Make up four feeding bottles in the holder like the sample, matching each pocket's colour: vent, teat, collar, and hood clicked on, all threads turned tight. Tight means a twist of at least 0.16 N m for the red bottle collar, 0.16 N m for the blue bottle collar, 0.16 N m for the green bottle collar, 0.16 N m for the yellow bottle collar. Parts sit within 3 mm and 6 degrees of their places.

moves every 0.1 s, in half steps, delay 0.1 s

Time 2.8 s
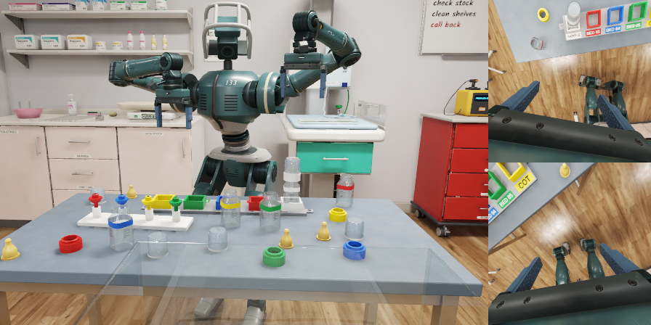C513 R437536559500600500409500541110e379489605 L543507531499600500409500541110e590469587

hold
B503500502
B511502507
B522504514
B533506522
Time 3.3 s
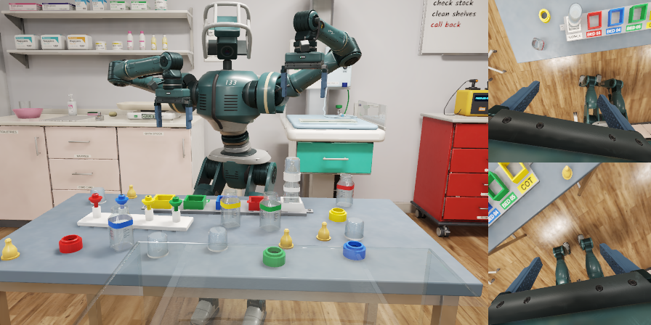C513 R438535554500600500408500539110e379489598 L544507528499600499408500539110e591469585

B543508528
B551510533
B557511537
B562512541
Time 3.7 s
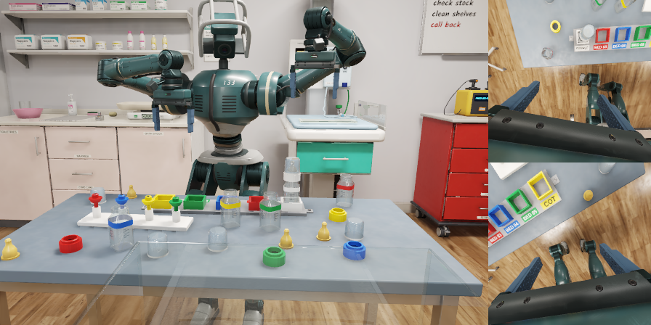C513 R443536528500600500405500530110e380489567 L551507513499600499405500530110e592470574

B564512542
B564513542
B563512541
B559512539
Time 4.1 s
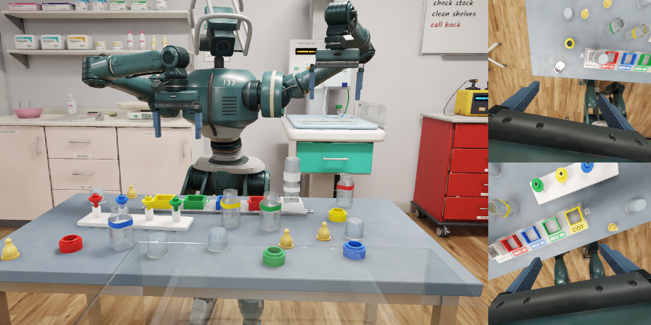C513 R453536495500600500402499518110e386489526 L563507494499600499402499518110e595470560

B554510535
B547509531
B538507526
B529505519
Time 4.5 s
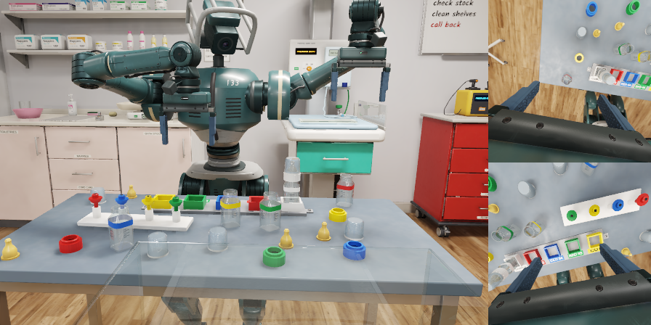C513 R464536472499600500400499508110e394489496 L573507482499600499400499508110e599470551

B519503512
hold
hold
hold
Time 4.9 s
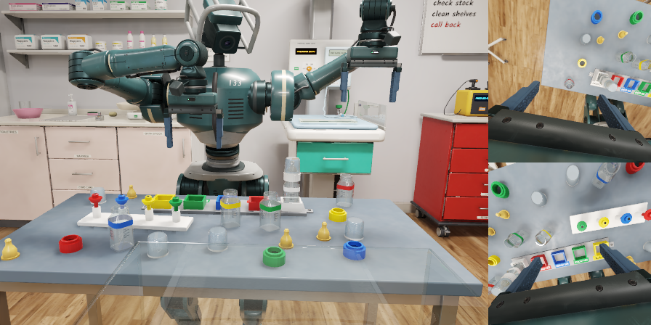C513 R467536467499600500400499506110e396489490 L575507479499600499400499506110e600469548

hold
hold
hold
hold
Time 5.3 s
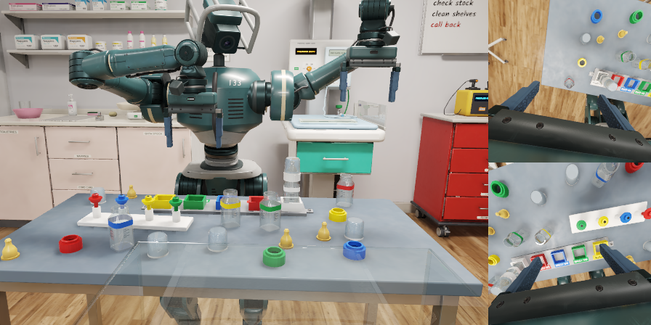C513 R467536467500600500400500506110e396489490 L575507479500600499400500506110e600469549

hold
L502502498
L505506497498498500500
L507512493496498501500
L512516492494498501500
L515522489492496500500e510516510
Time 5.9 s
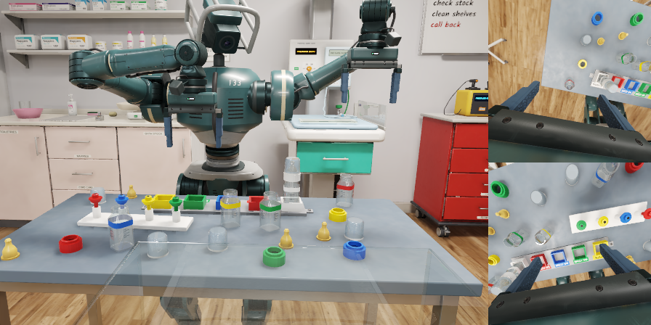C513 R467536467500600500400500506110e396489490 L577509478499600497400499505110e601472549

L515526485488496500500e510518512
L516530483487496502500e512524511
L516536481485496501500e514530509
L515542476484496501500e516536509
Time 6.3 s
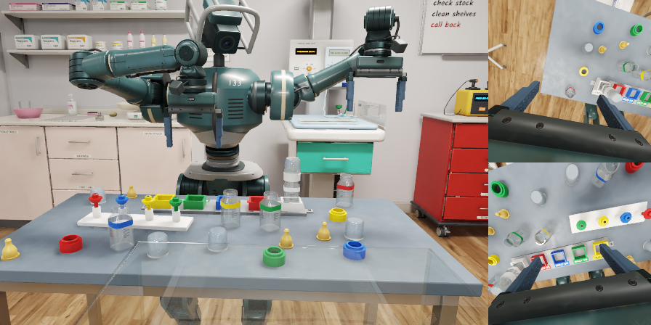C513 R467536467500600500400500506110e396489490 L580515475499599488400499501110e604477551

L514544472483496503500e517540507
L508546469481498504500e517544506
L499550465479502504500e518550504
L489552461477504503500
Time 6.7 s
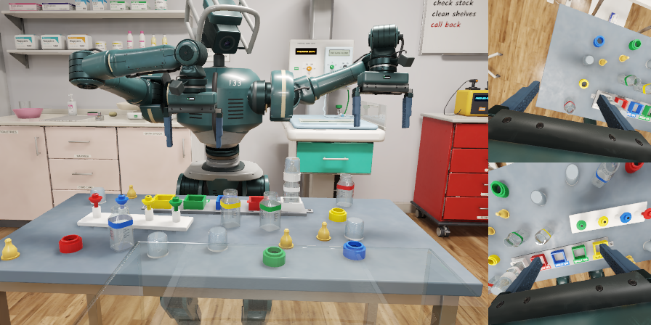C513 R467535467500600500400500506110e396489490 L583525468497597475400497500110e608487552

L480552455474506505500
L465548450473510505500e512560490
L448542447468516506500e509564484
L430528441460526504500e506554483
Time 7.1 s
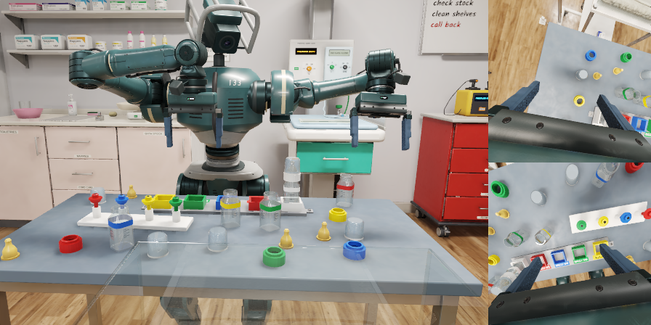C513 R467536467500600500400500506110e396489490 L577536458492590457400494507110e610500550

L422504439453534501500
L423482446450540496500
L424468454448546494500
L418458463444548493500
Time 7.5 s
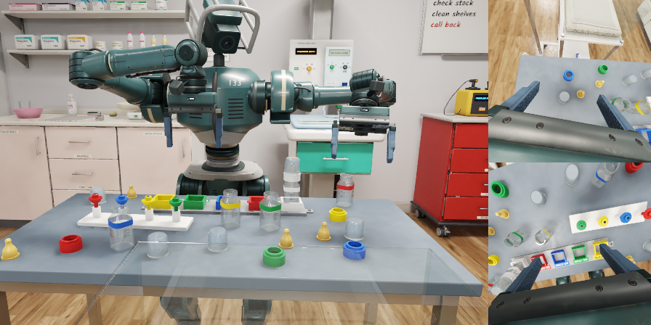C513 R467536467500600500400500506110e396489490 L560536446477570432406503534110e610506547

L413452476440546492500
L406444491438546492500
L401438506436548493500
L400434523434548495500
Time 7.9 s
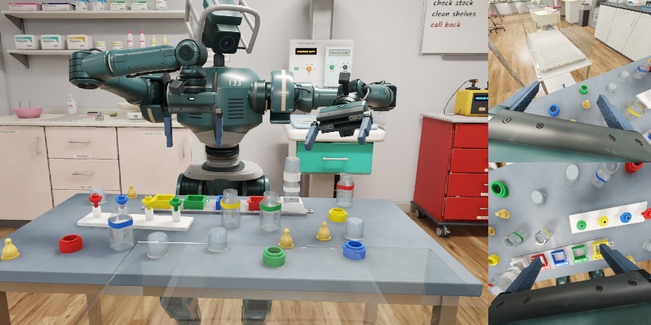C513 R467536467500600500400500506110e396489490 L540525441454538420424530558110e610509546

L400430541431548496500
L400426561427548499500
L409422576421544498500
L444428564413532478500
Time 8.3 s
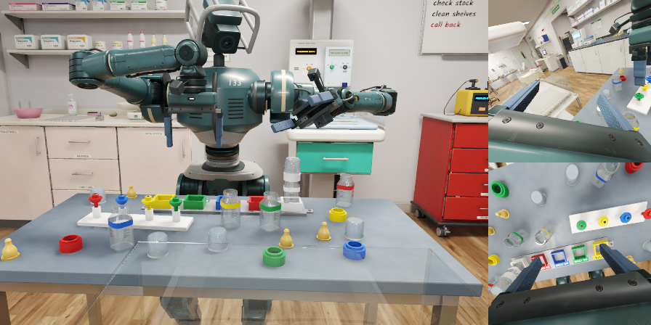C513 R467536467500600500400500506110e396489490 L519509452427499431447565555110e610513544

L498446520413506454500
L540464482420486441500
L560468465421476437500
Re500500498 L569466463425472436500e502478523
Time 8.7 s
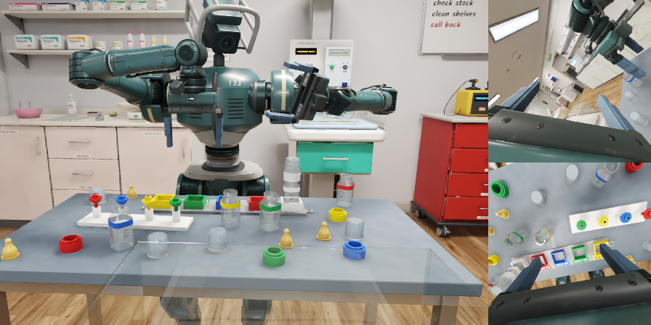C513 R467536467500600500400500506110e396489490 L520498455422487439481598503110e610507547

L575464464430470435500e503488525
L591456461421464425500e504490531
L594458470430466431500e502492531
L591460475438466434500e502498529
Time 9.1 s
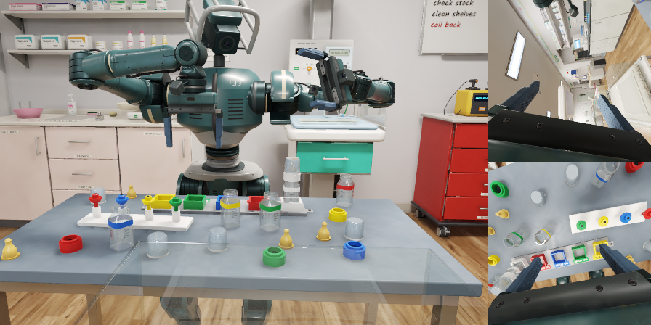C513 R467536467500600500400500506110e396490490 L537490447431488428534582454110e611505553

L574464488440474433500e503502527
L506482522440502425500e502508511
L422512562443536419500e502512488
L383540586449556420500e503510476
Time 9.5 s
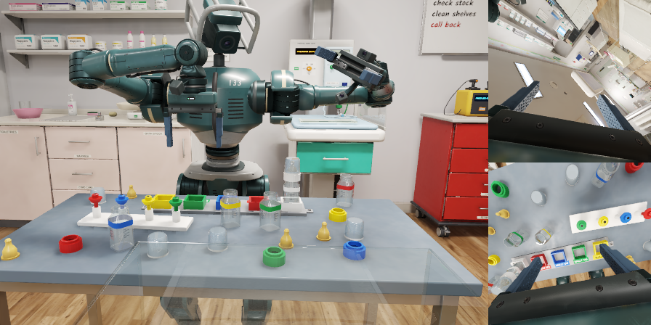C513 R467536467499600500400499506110e396489490 L544485449431491428568524431110e611506556

L389556596452562423500e502506470
L413568599454564425500e500504469
L436576595455562430500e498502469
L458576585456560434500
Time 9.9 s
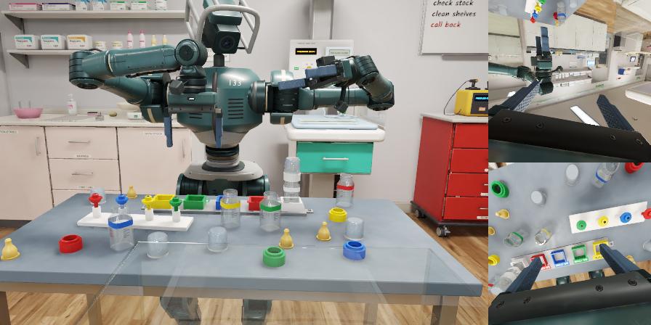C513 R467536467500600500400500506110e396489490 L522498470409520465526464410110e611507549

L480576578458558436500
L498576569461556439500
L515572558465554442500e497494475
Re500498502 L527564546470552445500e497488477
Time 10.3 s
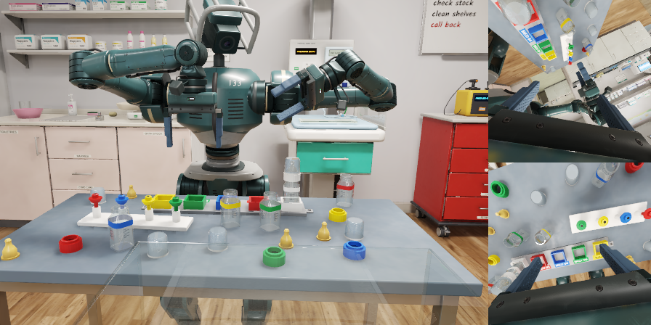C513 R467536467500600500400500506110e396489490 L519515486418557491466439428110e610507544

L537556540474550446500e495488476
L545548531476548448500e494490478
L548540524479544451500e495488483
L550532516482538456500e495486485
